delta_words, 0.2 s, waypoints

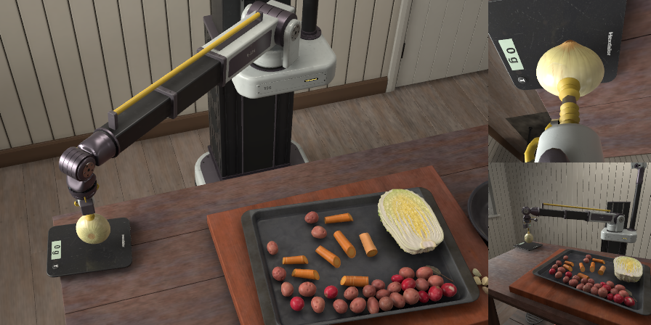R -395 1354 1143, 0 100 0, 96 0 28, 0. Camera 1482, 0 71 70, 100 0 0

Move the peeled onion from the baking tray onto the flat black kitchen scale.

R down 4 away 1 tipaway 0
